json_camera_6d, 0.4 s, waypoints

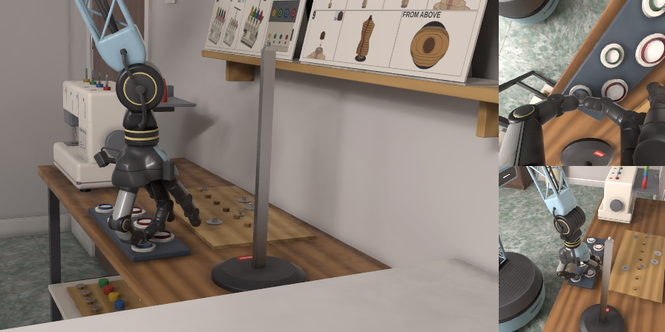R -188 131 1209, -1 97 25, 51 -21 84, 5, tips 0 -17 157, 30 115 164, 0 12 159, -30 117 163. Camera 418, 4 -98 -21
{"arm": {"position": [-0.188, 0.131, 1.209], "rotation": [-0.862, -0.139, 0.488, 0.507, -0.212, 0.835], "gripper": 0.005, "thumb": [0.000, -0.017, 0.157], "index": [0.030, 0.115, 0.164], "middle": [0.000, 0.012, 0.159], "ring": [-0.030, 0.117, 0.163]}}

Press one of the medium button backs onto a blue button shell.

{"arm": {"position": [-0.190, 0.133, 1.209], "rotation": [-0.865, -0.143, 0.481, 0.501, -0.218, 0.837], "gripper": 0.004, "thumb": [0.000, -0.017, 0.156], "index": [0.030, 0.115, 0.164], "middle": [0.000, 0.011, 0.159], "ring": [-0.030, 0.117, 0.163]}}
